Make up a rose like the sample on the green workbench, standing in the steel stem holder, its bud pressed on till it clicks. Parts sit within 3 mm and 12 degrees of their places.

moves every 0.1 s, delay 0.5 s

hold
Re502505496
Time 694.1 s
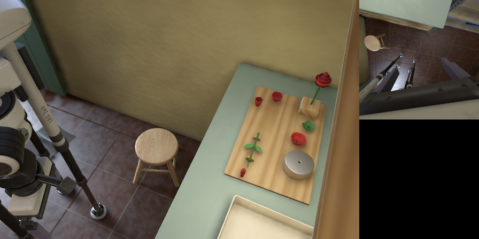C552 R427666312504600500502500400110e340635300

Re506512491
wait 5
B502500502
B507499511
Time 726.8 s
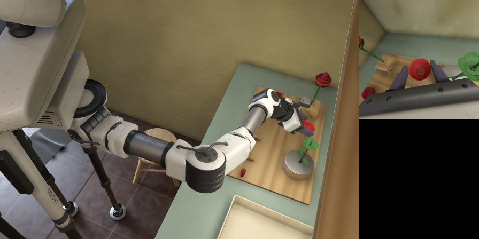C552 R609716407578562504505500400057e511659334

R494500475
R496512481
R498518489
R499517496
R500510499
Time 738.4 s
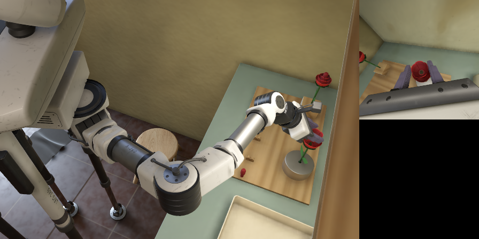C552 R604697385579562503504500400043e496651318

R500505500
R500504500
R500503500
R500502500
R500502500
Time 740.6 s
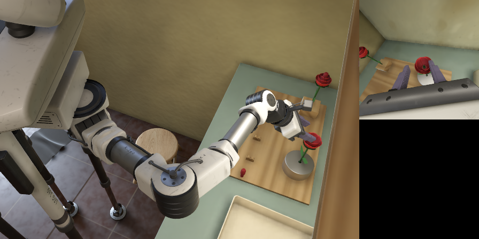C552 R598697388579562504505500400049e495651316

R491521548500494501500e521511526
R491521548500494501500e521512529
R491521547500494500500e519514528
R490522547500495501500e518515529
R490521547500495501500e517516531
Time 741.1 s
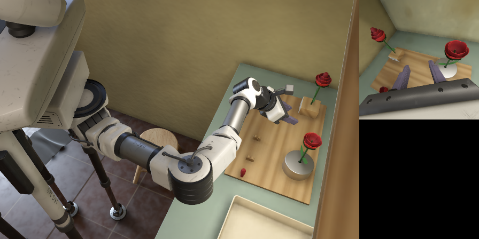C552 R591705412577563512515500401049e503653325

R491522547500495500500e516515534
R491522545500495500500e513514532
R492521539500495500500e510514528
R493519532500495501500
R494515524501496501500
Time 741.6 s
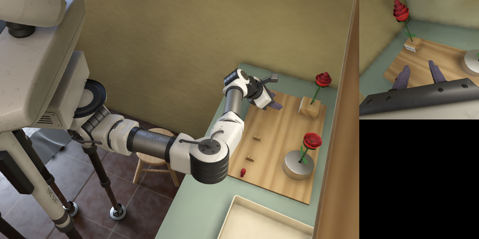C552 R586716438574564520526500403049e514660340

R495512515500497500500
R497506507500498500500
R500501502
hold
R500500500
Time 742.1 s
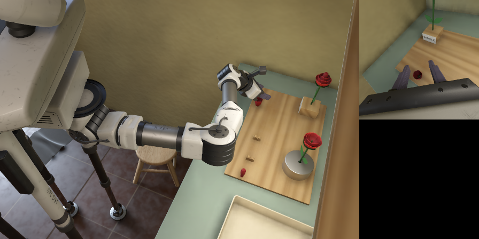C552 R582728459572564526534500406049e521668357

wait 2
R500507499
R500515498
R500519499
R500518500
R499514500
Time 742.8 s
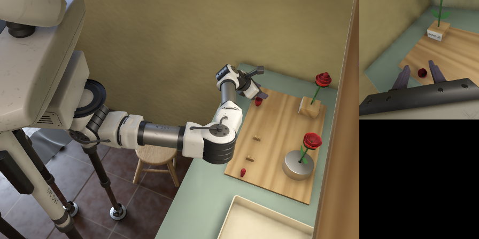C552 R581730462571564528536500407049e522671360

R499511499e500504501
hold
R500501500
hold
R500500500500500500477
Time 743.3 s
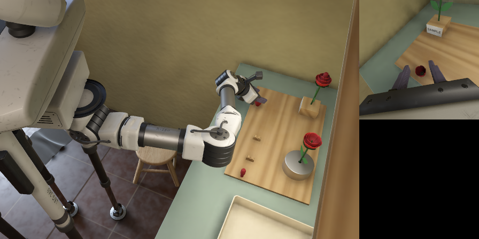C552 R581737462571564528536500407049e522676360

hold
hold
hold
hold
hold
R500500500500500500496
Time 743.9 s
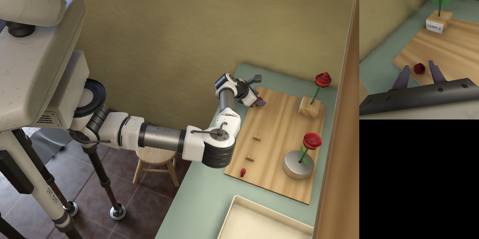C552 R581740461571564528537500407049e522677360

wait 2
R501489498
R502477494
R505468483500502500500
R508465472500504500500e494476479
R511466464500505500500e491474474
R512469459500506500500e489476473
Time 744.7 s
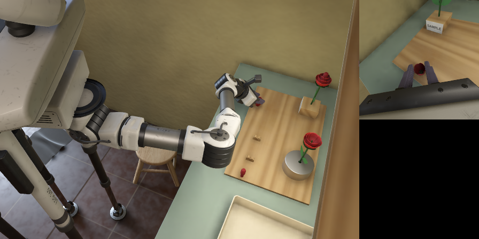C552 R581740461571564528537500407029e522677360

R513470457500506500500
R513471456500505500500
R513471456500505500500
R513472457500506500500
R513471457500506500500e483480478
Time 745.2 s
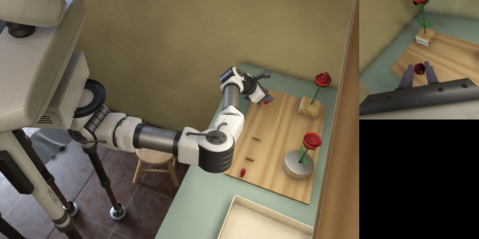C552 R585722448573564524531500405029e519666351

R513471457500506500500e482480479
R513471456499505500500e482484480
R513472456499505500500e482485482
R514474456500505500500e482486483
R513476457500505500500
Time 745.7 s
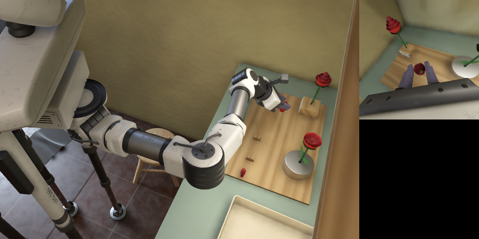C552 R592706424575564516520500402029e511656335

R512484460500505500500
R510493465500506500500
R508505473
R505513482500502500500
R503516491
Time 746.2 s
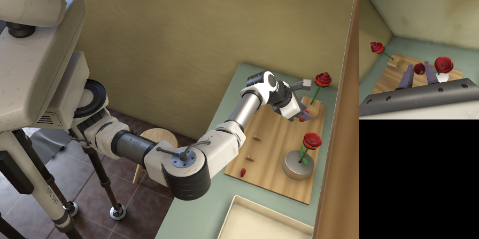C552 R599691400576564508511500401029e501647324

R501515497
R500510499
hold
hold
hold
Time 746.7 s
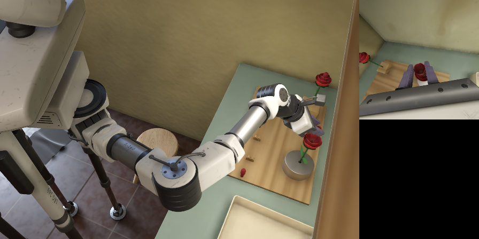C552 R603692385576564503504500400029e496647318

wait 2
R501501500
R502502500
R501504501
R500505501
R500506500
R500506500
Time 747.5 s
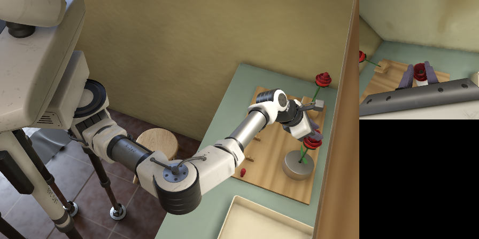C552 R603695384576564503504500400029e496650318

R500506500
R500505500
R500503500
R500502500
hold
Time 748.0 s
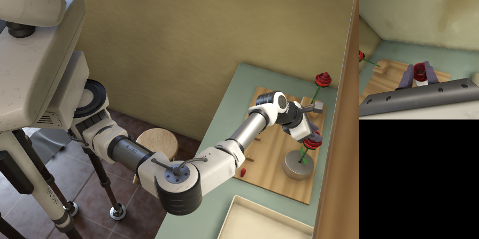C552 R604697384576564503504500400029e497651318

R500501500500500500516
hold
hold
hold
hold
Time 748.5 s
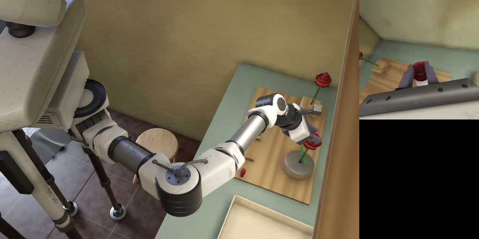C552 R604699384576564503504500400029e497652318

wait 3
R491495499500500500490e494491497
R481491498e489488493
R471497497500501500500
R463509496
R460521494500501501500
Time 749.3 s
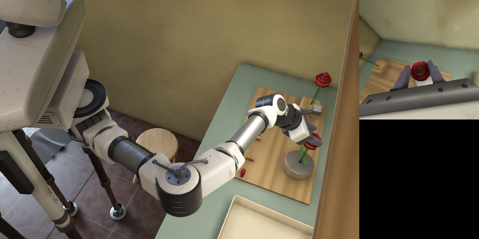C552 R604700385576564503504500400045e497653318

R459529493500502501500
R458533493e483511485
R459533493500501501500
R459533493500501501500
R460533494500501501500
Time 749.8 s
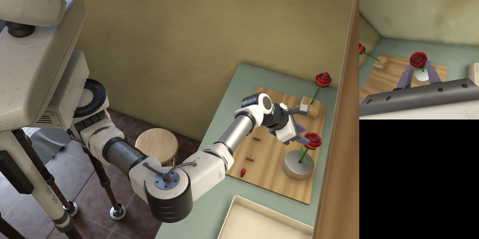C552 R592699383577564502503500400035e490650312

R465530495
R471526495500501501500e488514491
R478520496e492508495
R485514498500501501500e496509498
R492508499e499506500
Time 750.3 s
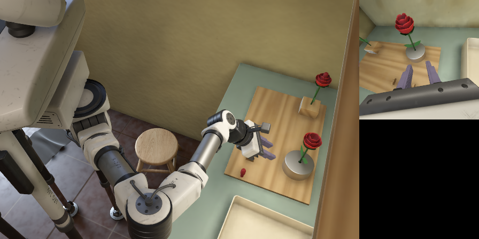C552 R569716380576565501501500400035e480657303

hold
hold
hold
hold
R500506499
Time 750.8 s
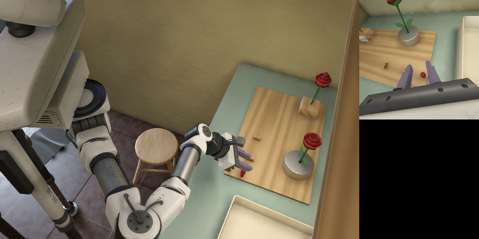C552 R554728378575566499499500400035e475665299

R499513499
R499517499
R500517500
R500513500
R500509500
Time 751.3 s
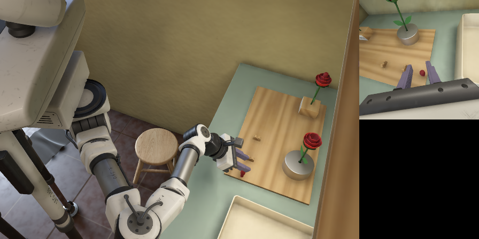C552 R554729377575566499499500400035e475665299

R499505500
R500502500
R500500500
R500500500500500500465
hold
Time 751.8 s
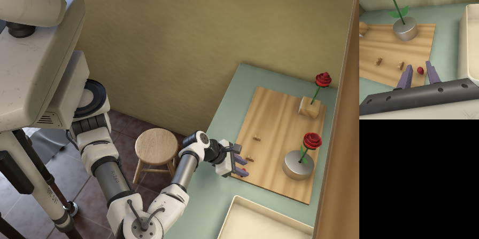C552 R553737377575566499499500400035e475672298

hold
hold
hold
hold
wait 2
R502489500
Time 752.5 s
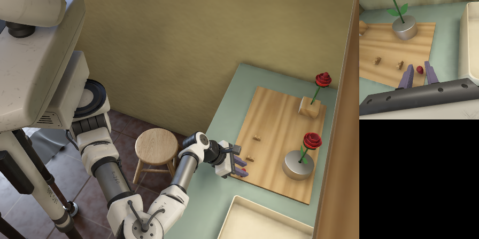C552 R553738377575566499499500400022e475673298

R505476501e502479502
R512466501e504470504
R520461503500499500500e506469507
R527459503e507471508
R531460504500499500500e510473511
R534460504500499500500e511475512
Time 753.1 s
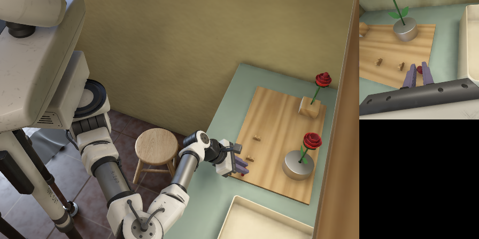C552 R554735377575566499499500400016e475672298

R535461505500499499500e511478512
R534461504500499499500e511480513
R534461504e511481514
R535462504500499500500e512483515
R536464504e514487516
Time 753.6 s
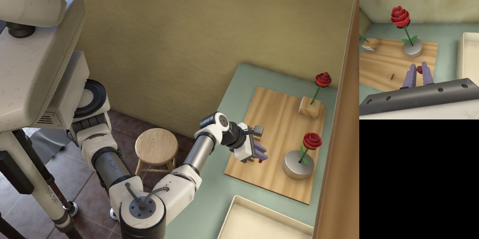C552 R567714379575566500500500400016e478656302

R535470504500499499500e515491516
R533477504500499499500e517503513
R530489503e520517510
R527500502500499500500e518517509
R519507501
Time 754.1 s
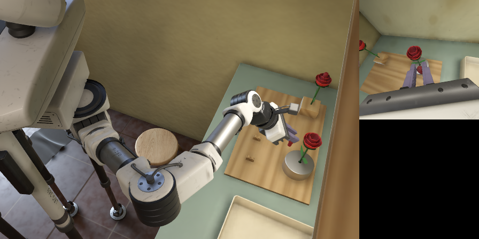C552 R587693381575566501502500400016e485645310

R509510501
R503506501
R501502500
hold
hold
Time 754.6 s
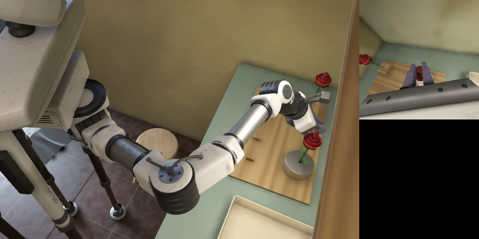C552 R603686382575566503504500400016e495648317

hold
R499501500
R499503501
R499504502
R500504502499500500500
R499504502
R499504502
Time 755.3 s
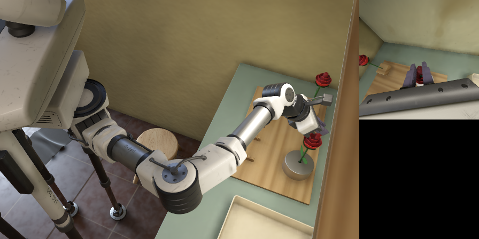C552 R605688383575566503504500400016e496649318

R499504502500500501500
R499504502
R500504502
R500504501
R500505501
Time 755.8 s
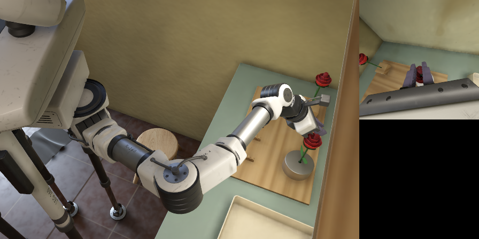C552 R604690384575566502504499400016e497650318

R500505500
R500505500
R500506500
R500506500
R500506500
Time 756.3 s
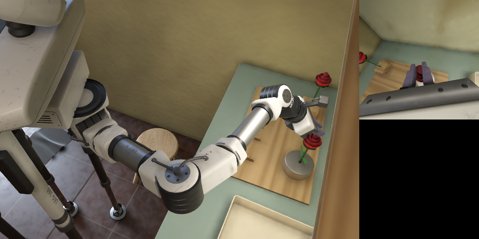C552 R604692384575567502504499400016e497651319

R500506500
R500505500
R500504500
R500505500
R500505500
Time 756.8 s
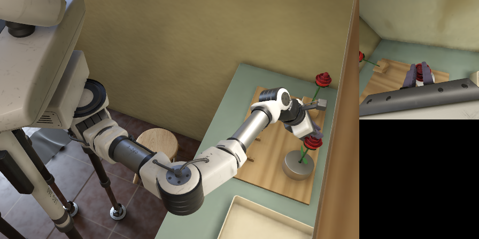C552 R604695384575567502504499400016e498652318

R500506500
hold
hold
hold
hold
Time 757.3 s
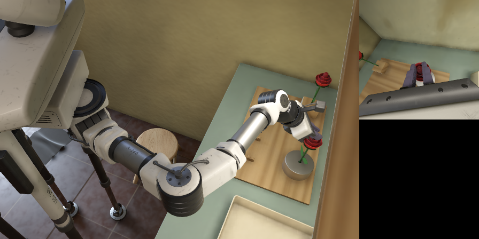C552 R604697384575566502504499400016e498654318

R500504500
R500501500500500501516
hold
hold
R500501500
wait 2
R499498500500500500540
R492492500500500500540
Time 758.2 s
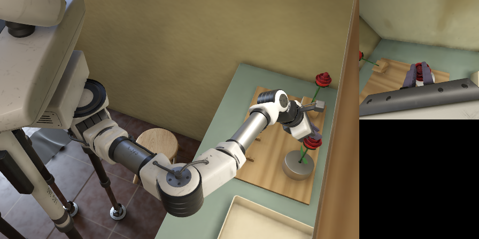C552 R604697385575566502504499400016e498654318

R483485500500500500540
R471481499500500500540
R462480498500500500535
R461484498
R465488499e479485489
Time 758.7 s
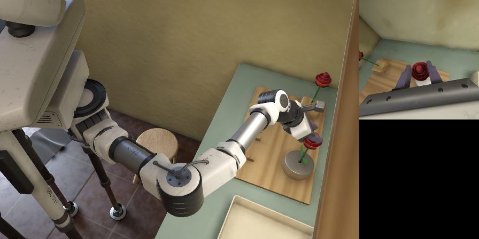C552 R604697385575566502504499400046e498653318

R473492500
R481495500
R490498499
hold
hold
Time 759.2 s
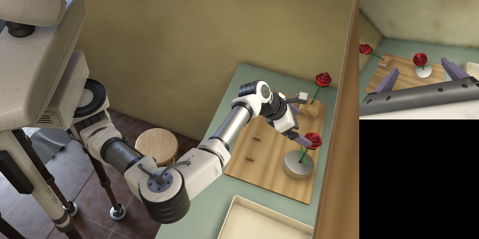C552 R588688384575566502504499400110e488647312

hold
hold
hold
hold
hold
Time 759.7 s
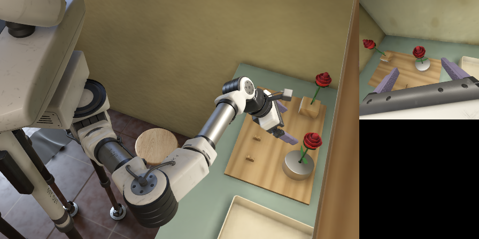C552 R579685384575566502504499400110e483644309

hold
hold
hold
hold
hold
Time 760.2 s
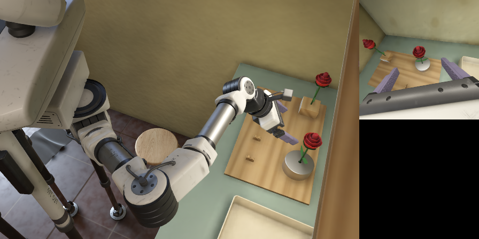C552 R579685384575566502504499400110e483644309

hold
hold
hold
hold
hold
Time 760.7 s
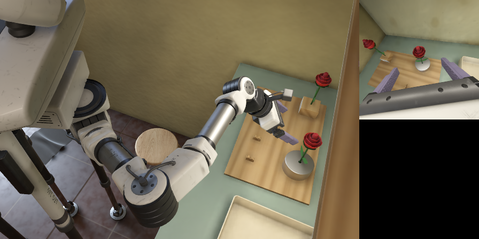C552 R579685384575566502504499400110e483644309

done
